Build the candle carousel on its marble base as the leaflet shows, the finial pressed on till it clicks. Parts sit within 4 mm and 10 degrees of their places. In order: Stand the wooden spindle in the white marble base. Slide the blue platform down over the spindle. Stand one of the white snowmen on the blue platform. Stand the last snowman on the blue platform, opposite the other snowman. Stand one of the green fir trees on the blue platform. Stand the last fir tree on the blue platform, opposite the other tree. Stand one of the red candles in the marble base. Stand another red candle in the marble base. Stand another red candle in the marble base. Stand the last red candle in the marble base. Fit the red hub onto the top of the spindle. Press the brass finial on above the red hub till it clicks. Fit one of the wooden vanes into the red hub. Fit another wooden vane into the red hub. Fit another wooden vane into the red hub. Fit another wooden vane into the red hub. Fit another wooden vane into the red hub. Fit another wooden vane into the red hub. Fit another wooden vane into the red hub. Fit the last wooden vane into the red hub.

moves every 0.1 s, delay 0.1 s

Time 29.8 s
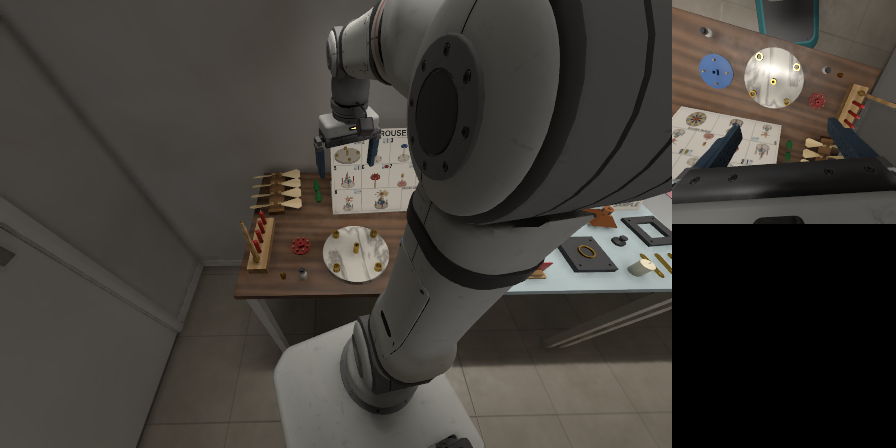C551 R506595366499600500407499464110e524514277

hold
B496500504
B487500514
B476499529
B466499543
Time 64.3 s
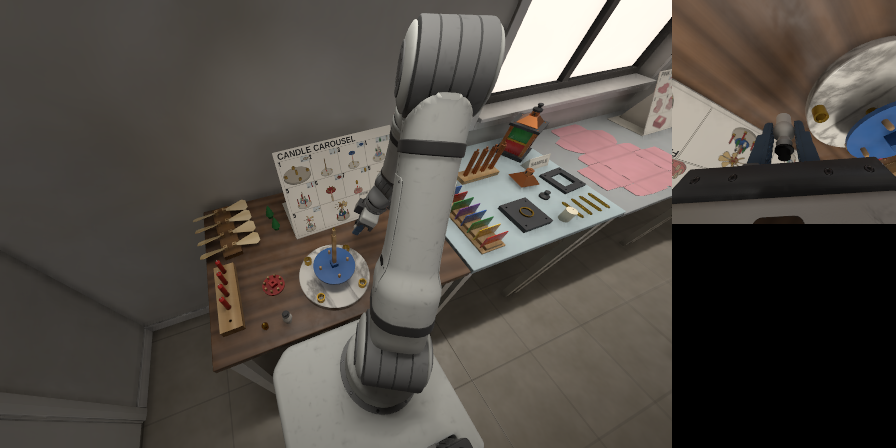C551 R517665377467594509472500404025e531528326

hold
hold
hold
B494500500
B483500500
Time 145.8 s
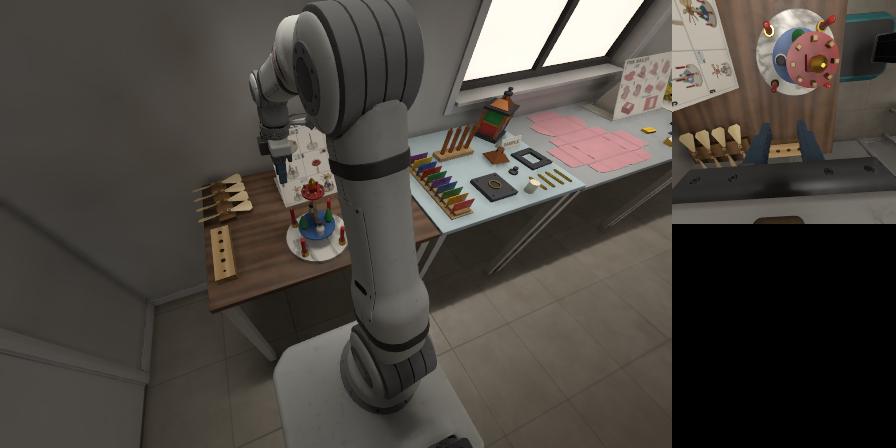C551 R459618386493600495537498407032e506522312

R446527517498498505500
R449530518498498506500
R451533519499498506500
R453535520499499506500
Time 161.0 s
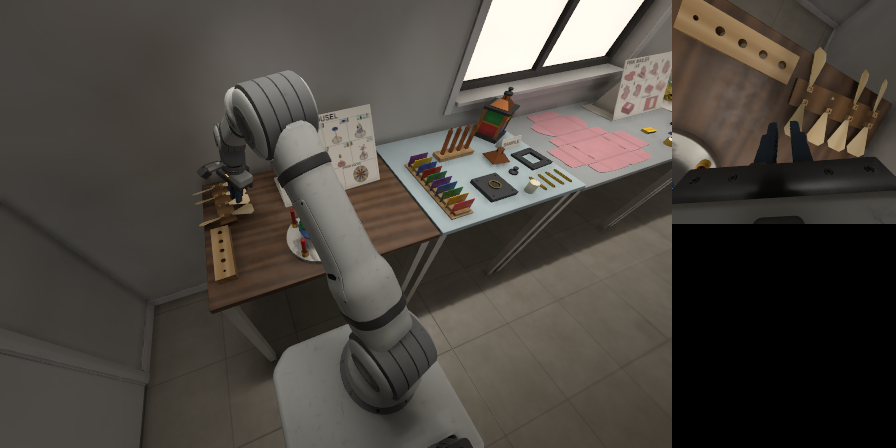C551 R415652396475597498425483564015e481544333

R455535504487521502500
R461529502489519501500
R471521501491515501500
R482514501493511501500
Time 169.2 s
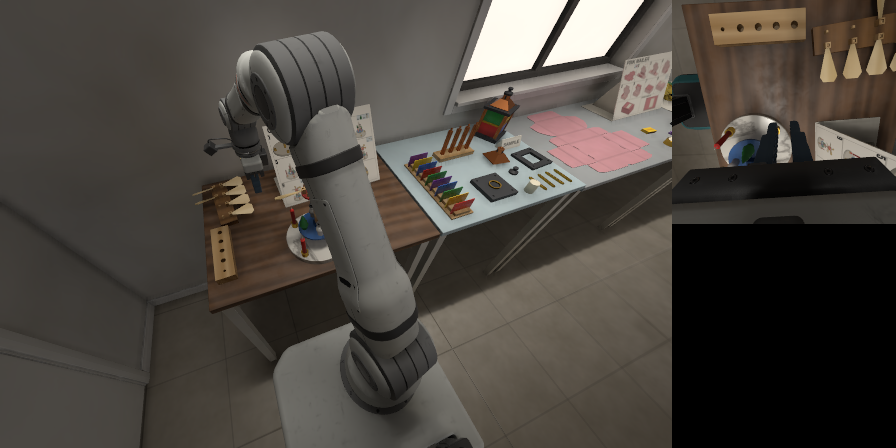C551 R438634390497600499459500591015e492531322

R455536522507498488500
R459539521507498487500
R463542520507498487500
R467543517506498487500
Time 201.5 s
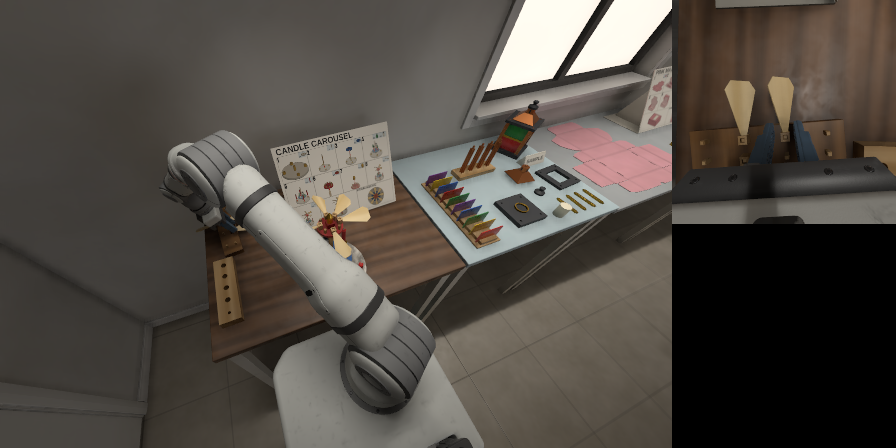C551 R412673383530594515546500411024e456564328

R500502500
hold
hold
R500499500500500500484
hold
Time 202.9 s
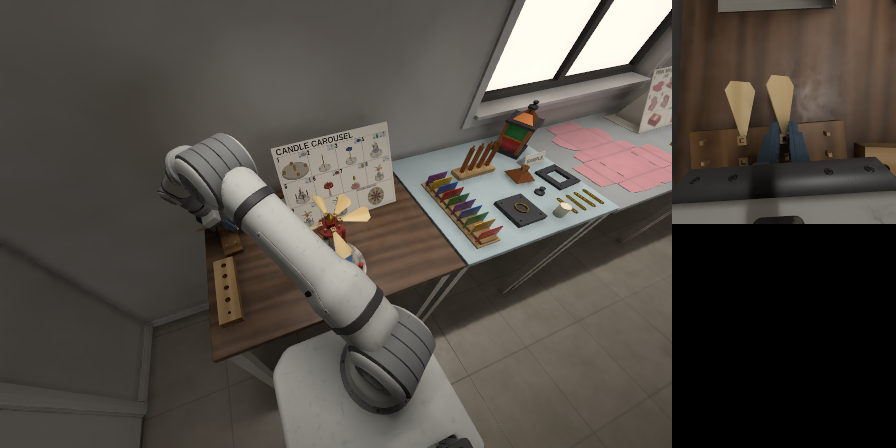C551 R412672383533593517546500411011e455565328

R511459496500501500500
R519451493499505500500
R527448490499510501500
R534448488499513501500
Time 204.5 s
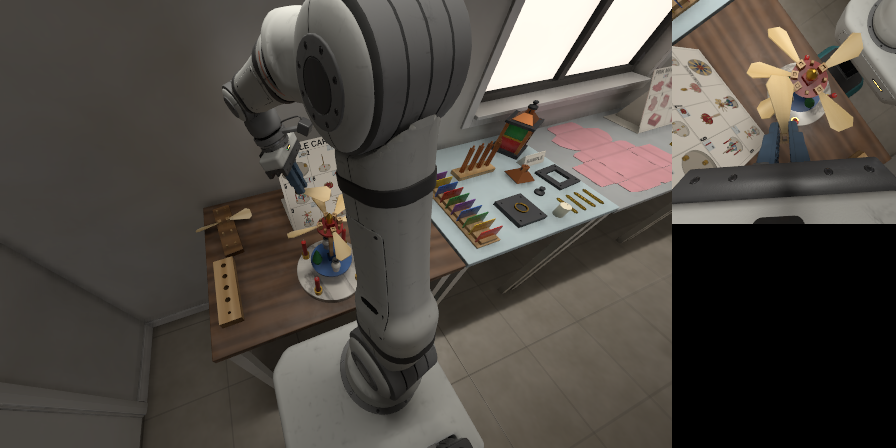C551 R483609364534594492481498402011e509518298

R550505482500513497500
R538508485499511497500
R526509489499510498500
R515507493500507498500
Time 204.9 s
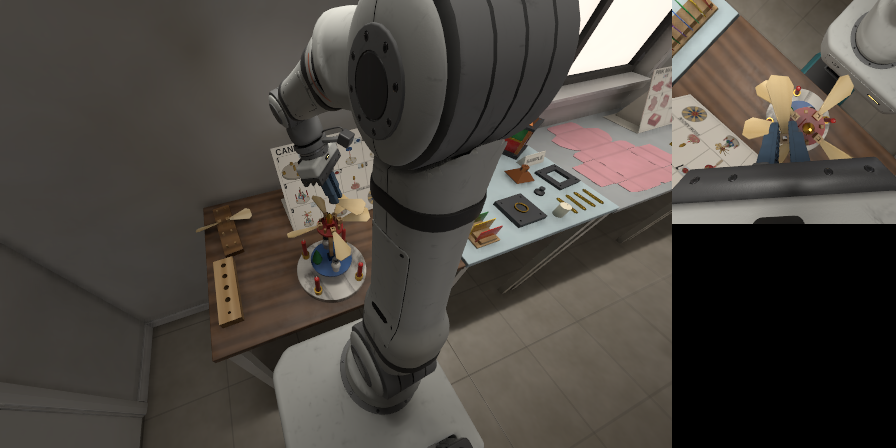C551 R502611357535593485463499407011e517515290

R506503497500503499500
hold
hold
R500502491499500500500
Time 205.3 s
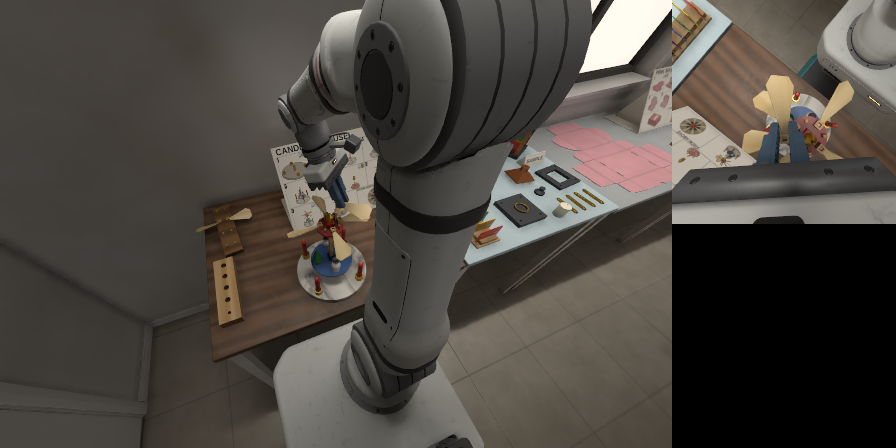C551 R505613355535592483459499409011e518515290

R500505481
R501507477499500500500
R501509479498500501500
R500510488
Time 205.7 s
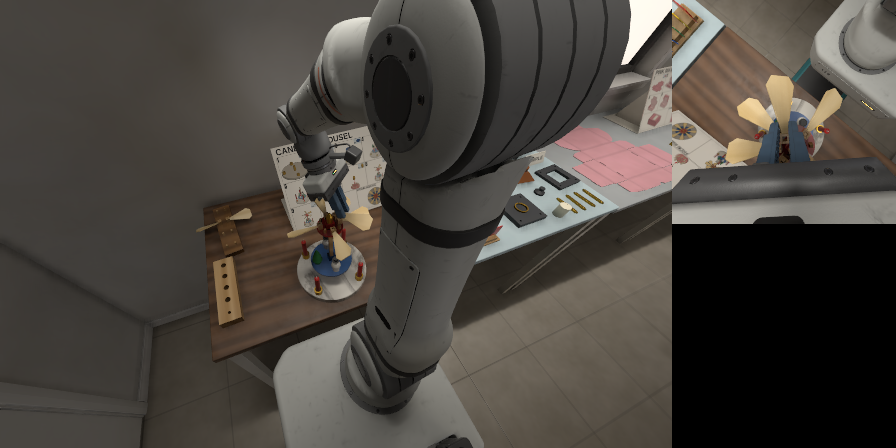C551 R505615348535592482459498409011e519514286

R500509495
R500507499
R500505499
R500505499
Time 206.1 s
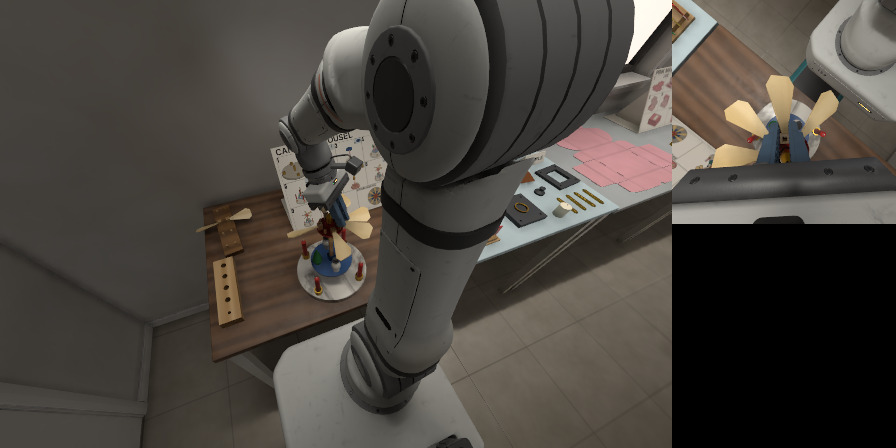C551 R505619346534592481459496409011e520514286

R500506500
R500508501
R500508500
R500505499
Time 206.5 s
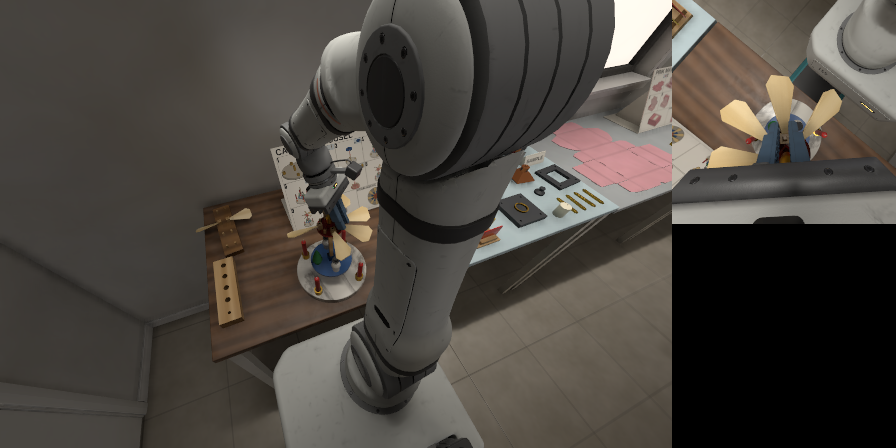C551 R505622345534592481459496409011e519515287

R500502500
hold
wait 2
R500501500500500500510
R500501500500499500504
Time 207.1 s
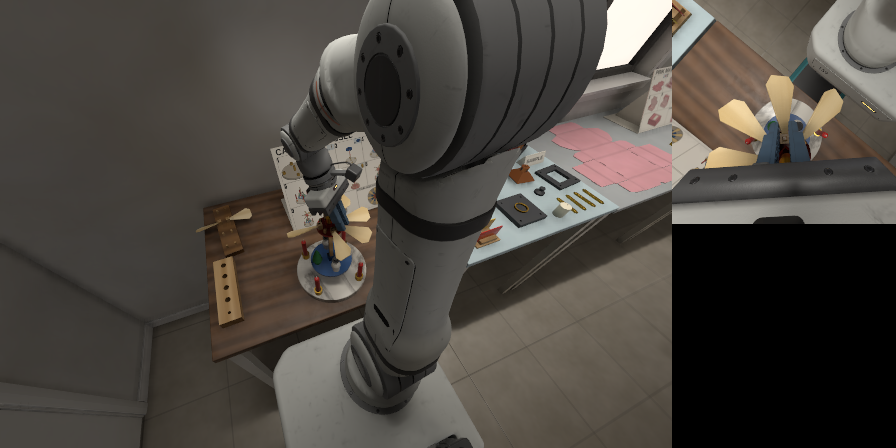C551 R505622345534592481459496409011e518515288

hold
hold
R500494500
R500486500
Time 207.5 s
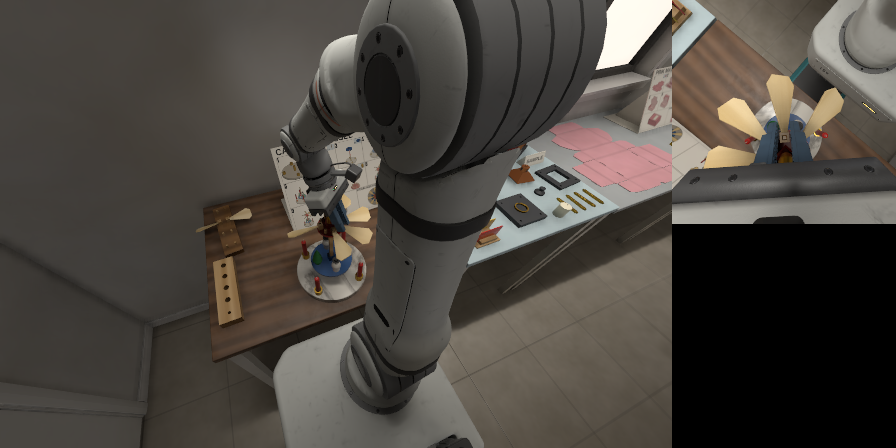C551 R505623345534592481460496409015e518515288

R495477500
R487469500500498500500
R476474504500492501500
R467487510501485503500
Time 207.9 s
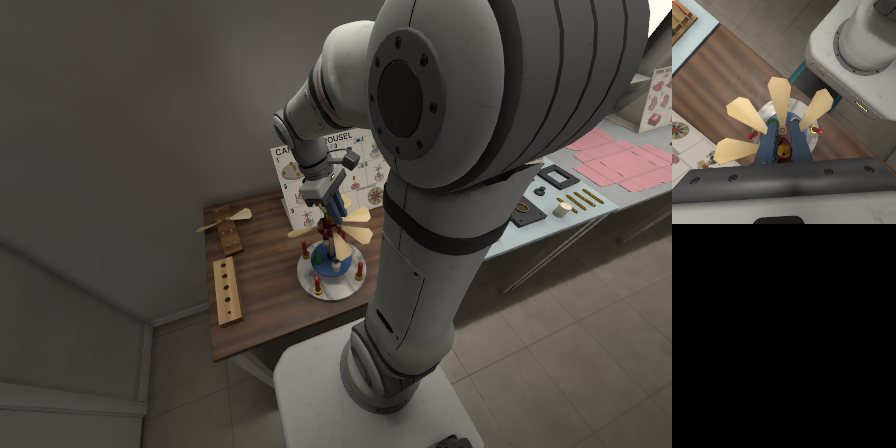C551 R503614346534592482461496408015e520514284

R459503518501480504500
R454516524501477504500
R451526528501476503500
R451532529501476502500
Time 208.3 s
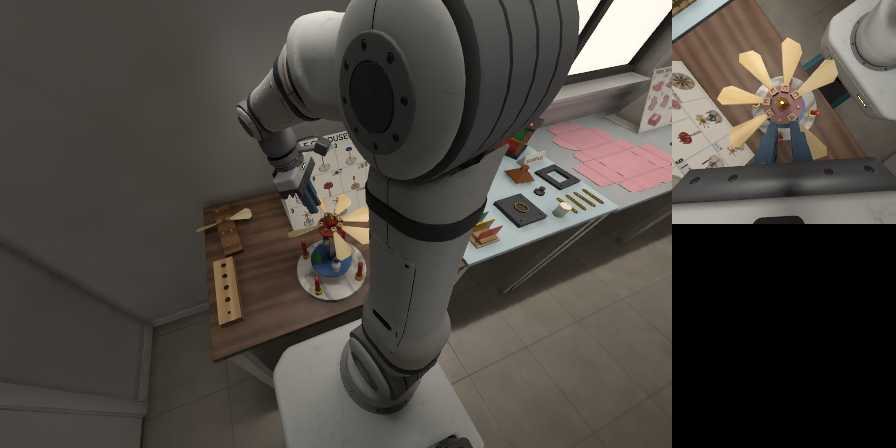C551 R486613352534594493488497401015e514515289

R452535530501477502500
R452536530502477502500
R452537530502477500500
R453537530502478499500
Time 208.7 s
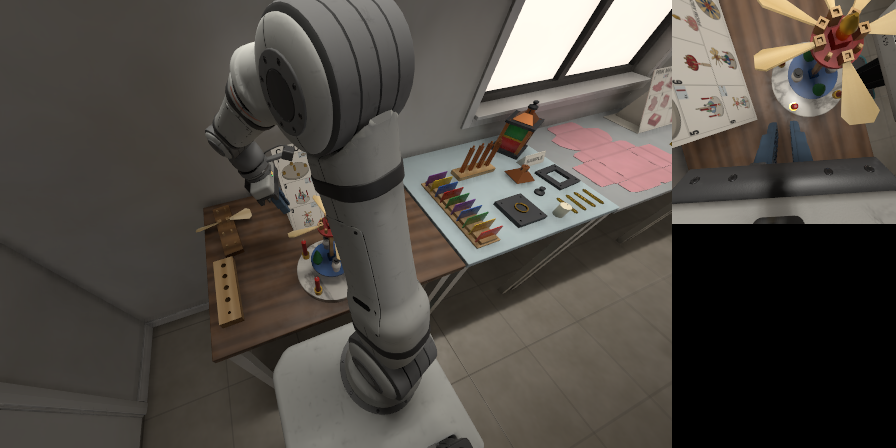C551 R465627365532595506523498403015e499521303

R452536530502482500500
R452535528
R453535527501497501500
R452536528
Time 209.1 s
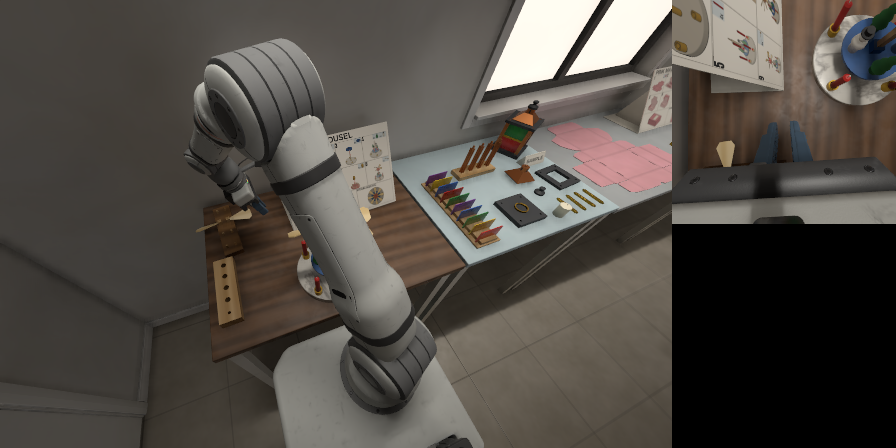C551 R444643377530594515545499411015e481533316

R451535528
R451534527
R452531524
R456528522
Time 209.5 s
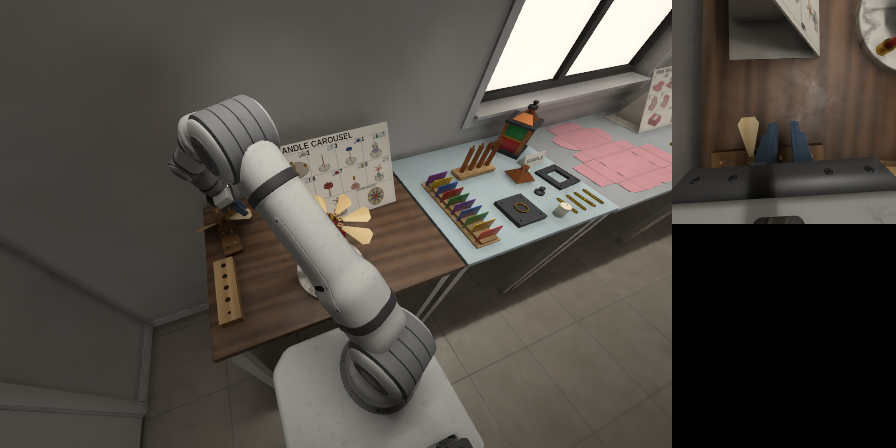C551 R423658388530594515546500411015e465553327

R465523518
R475518513
R485511508
hold
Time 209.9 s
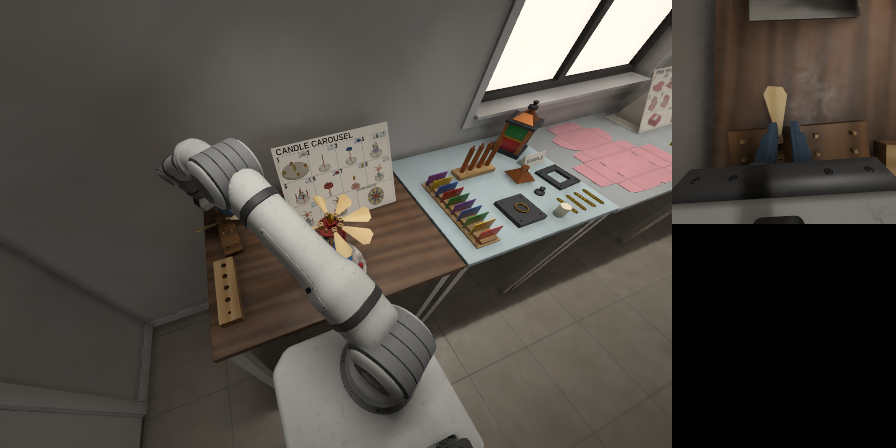C551 R407668395530594515546500411015e455572333

R499501501
hold
hold
R500507500500500500509
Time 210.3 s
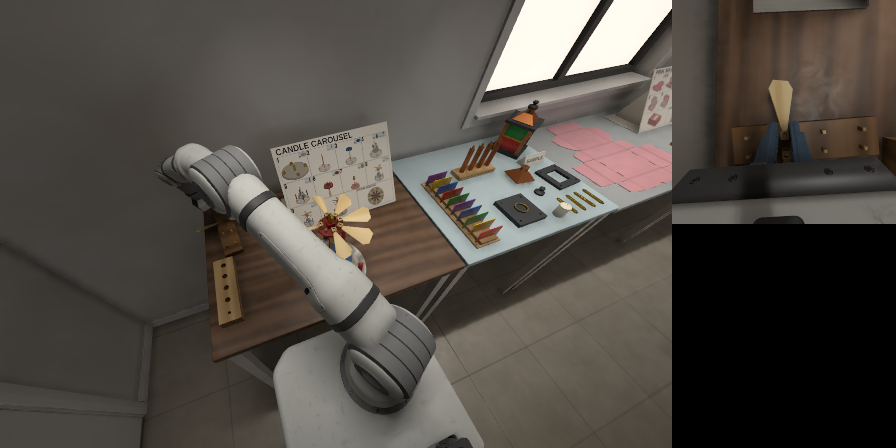C551 R405669396530594516546500411015e453574334

R499513501
R499514501
R500511500
R501506499
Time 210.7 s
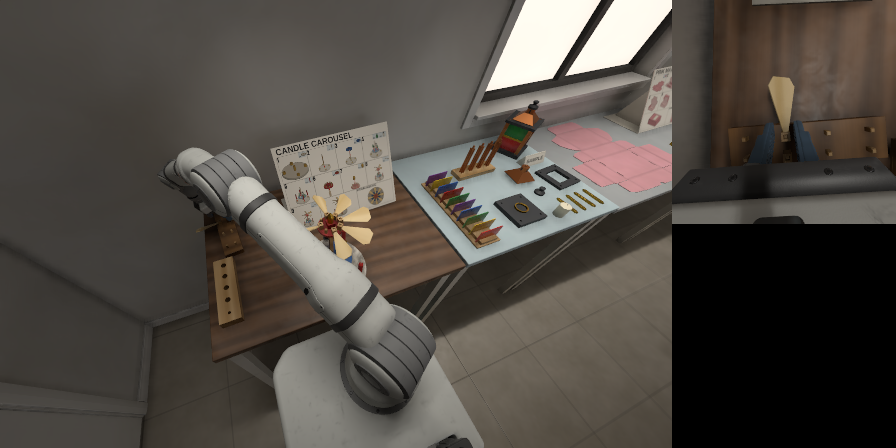C551 R405673397530594516546500411024e453577334

hold
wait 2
R500499500500500500484
hold
hold
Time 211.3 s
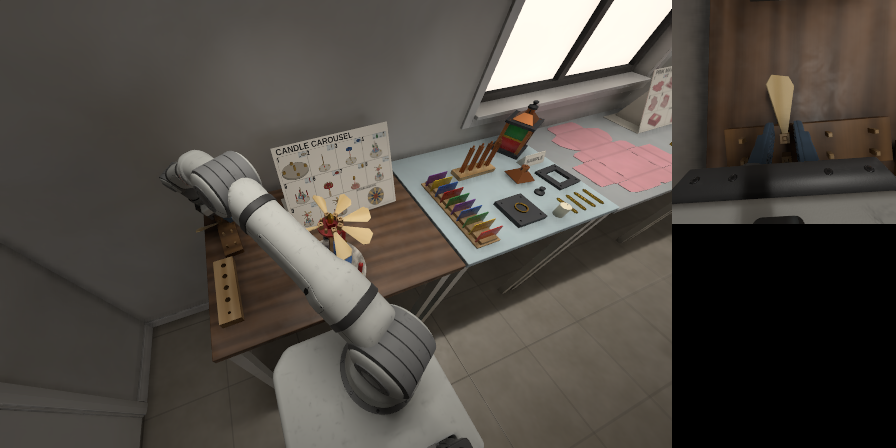C551 R405675396530594516546500411024e452578335

R500500500
hold
hold
R500499500500500499500
R500496500502500497495
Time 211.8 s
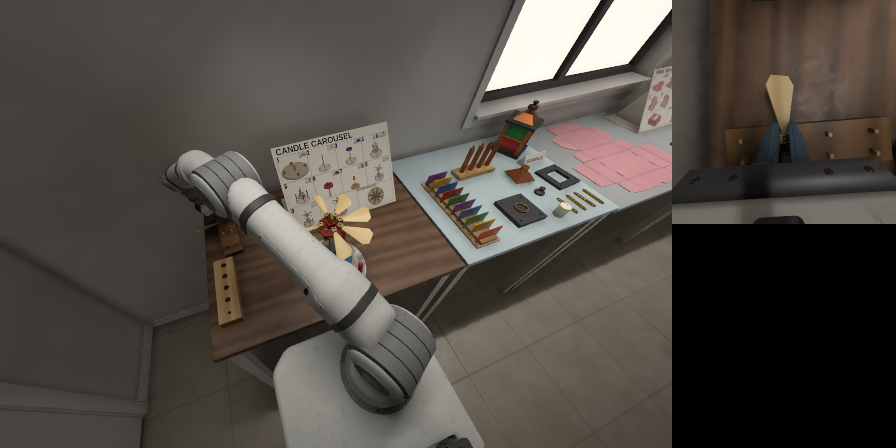C551 R405675396530594516546500411011e452578335

R500490500502500497500
R500482499
R506477497501505501500
R516475492501514505500
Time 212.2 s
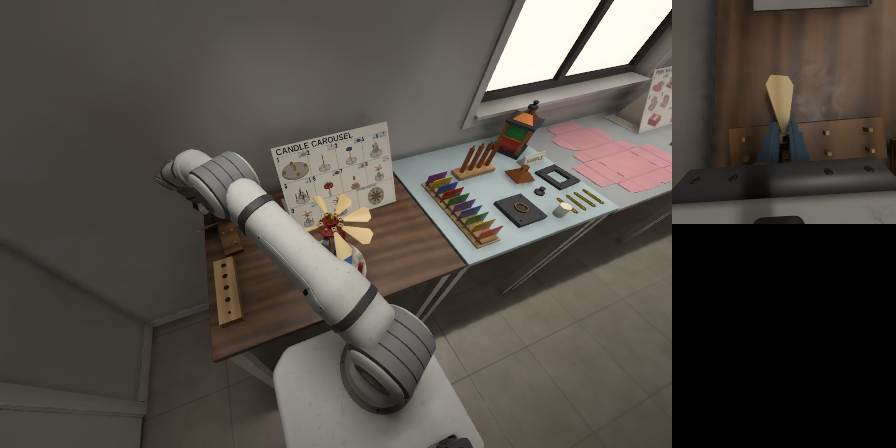C551 R405671396533593517546500411011e452577334

R526473487501521508500
R535468484502525509500
R539465482501527508500
R541463481500527507500
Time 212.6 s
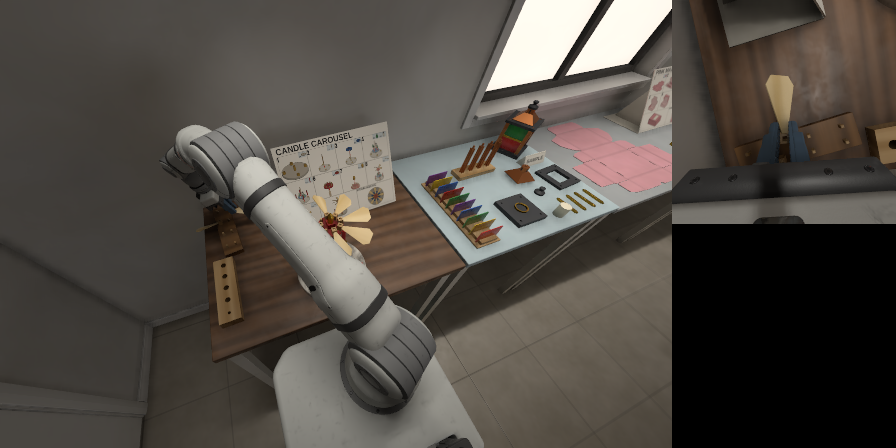C551 R415659392527596511520506402011e462559331

R542463481500528507500
R542462480499528507500
R542461480498528506500
R541461481498528505500
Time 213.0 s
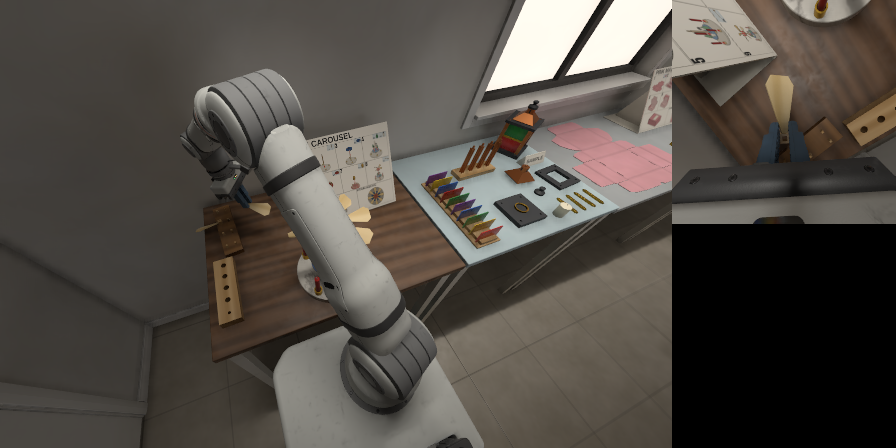C551 R433643384519598502478506403011e478539324

R541461481498528504500
R541461480497529503500
R541462480496529503500
R540464480495528502500
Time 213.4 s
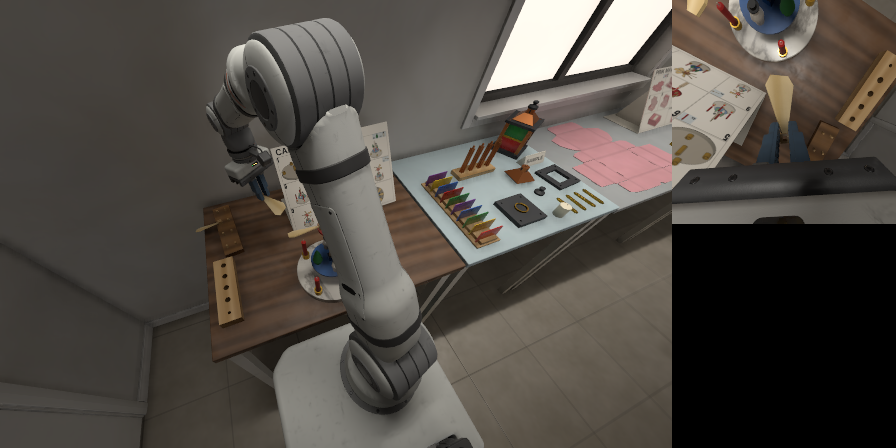C551 R451626376511599493439501421011e495526314

R541466479495528501500
R541468478494528501500
R541473476493528501500
R541478474493528500500
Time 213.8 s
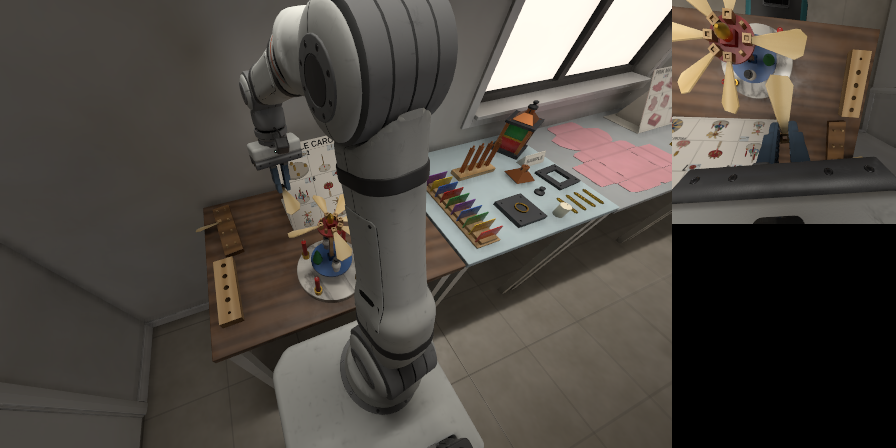C551 R469611367502599483412494453011e510518302

R541485473493528498500
R541493471492527498500
R540501471491527498500
R538508472491527497500
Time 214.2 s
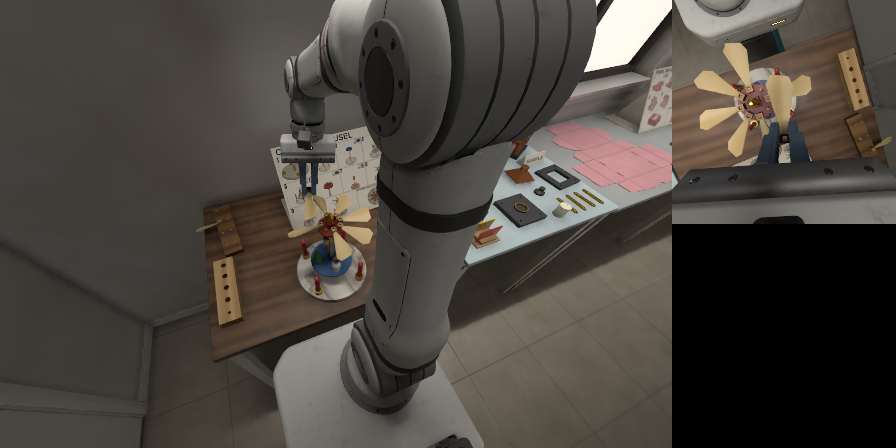C551 R487605355494596474401492494011e520515289

R531513474491524496500
R523515480492520497500
R515513487494515497500
R509509493496510498500
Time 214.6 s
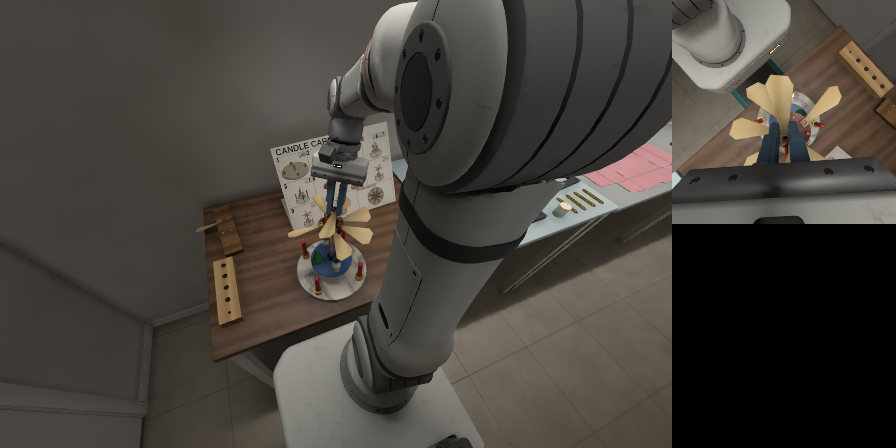C551 R500610345486593465405497531011e523514283

R504506497497506499500
hold
hold
hold
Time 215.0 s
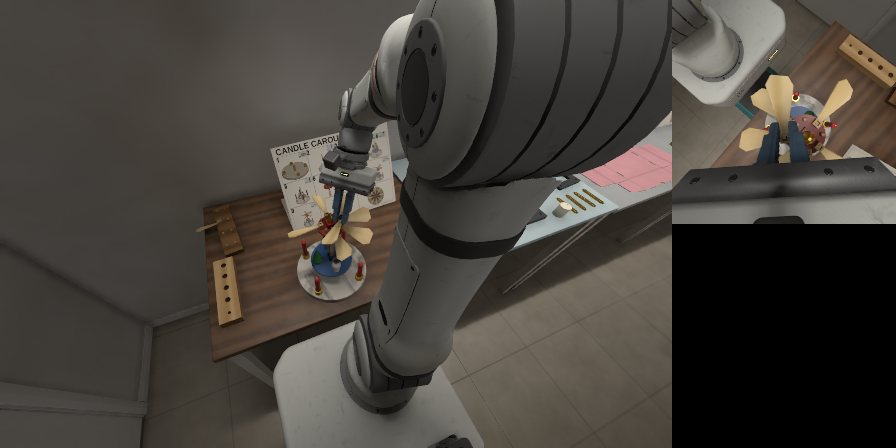C551 R503613342484591462409501541011e523514284

hold
R491502499501500500500
R481504498501501500500
R477506497
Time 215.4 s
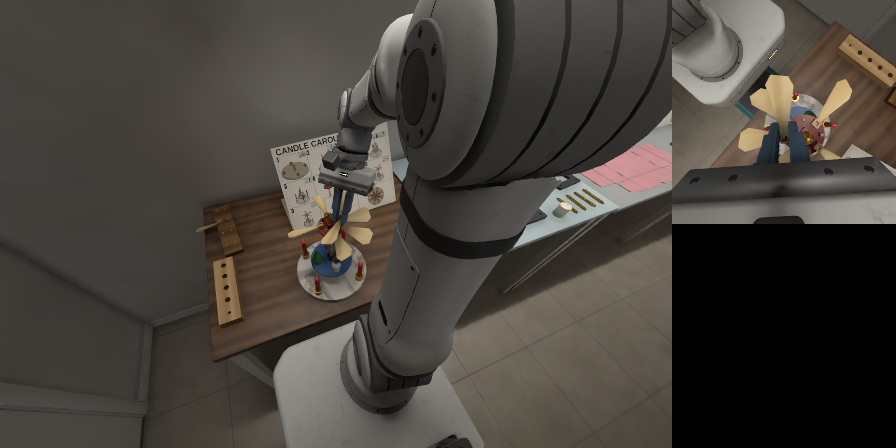C551 R501613342484592463409501541011e523514283

R480508497500501501500
R488509498
R495509499
R499507500
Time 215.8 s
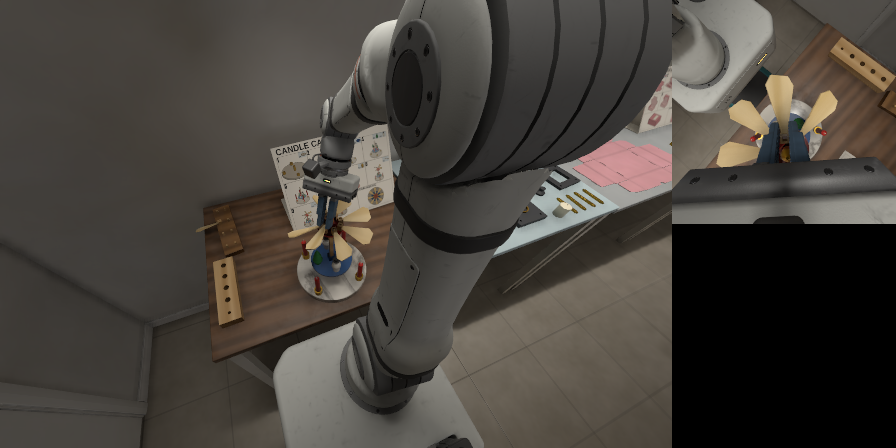C551 R493616341483592463409500542011e522514285

R500505500
R500505500
R500506500
R500508500
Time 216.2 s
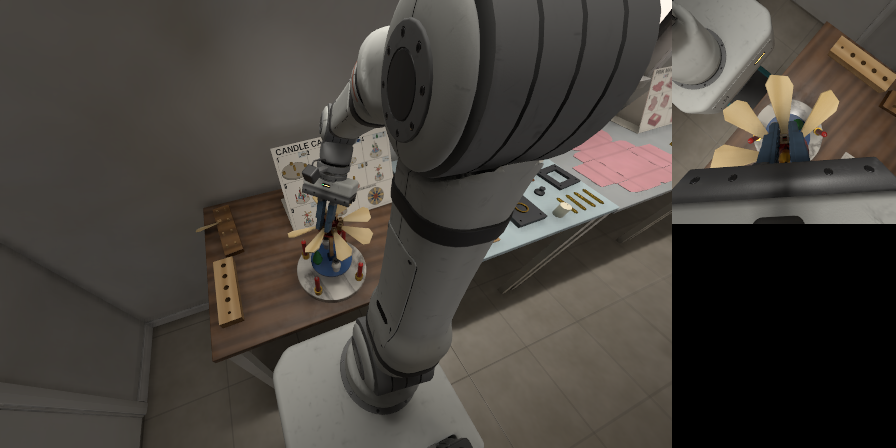C551 R493619341483592463409500542011e522514287

R500508500
R500505500
R500502500
hold
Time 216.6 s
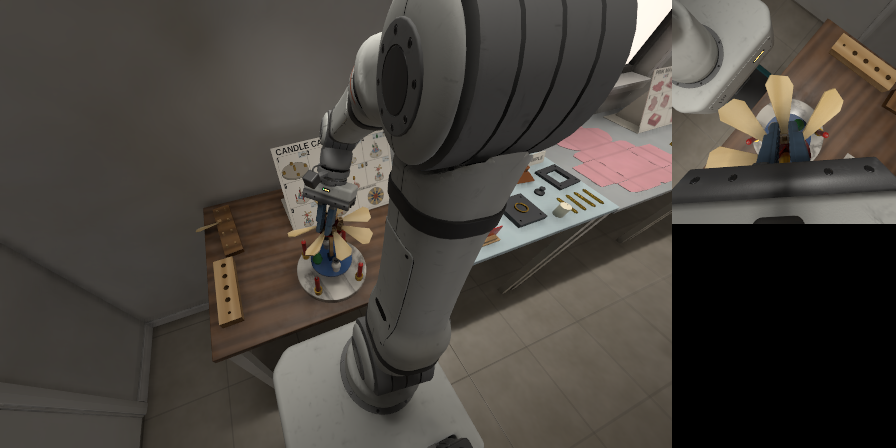C551 R493622341483592463409500542011e521515289

hold
R500500500500500500510
R500500500500500500504
hold
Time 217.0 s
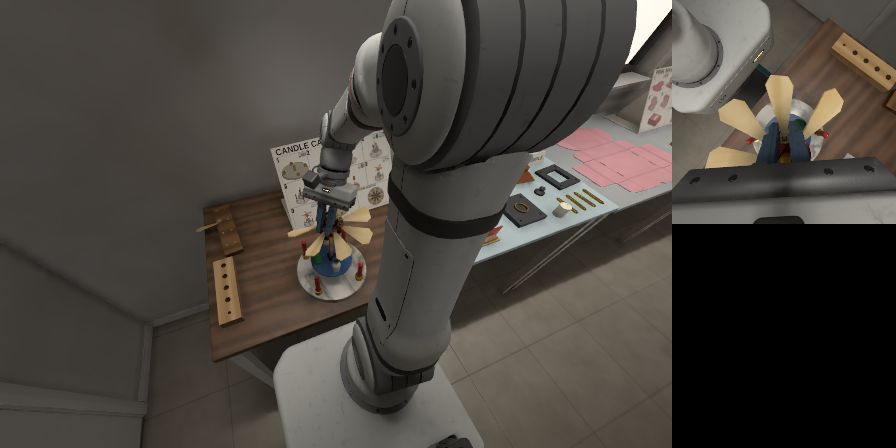C551 R493622341483592464409500542016e521515289

hold
R500495500
R500486500
R490484505501504499500
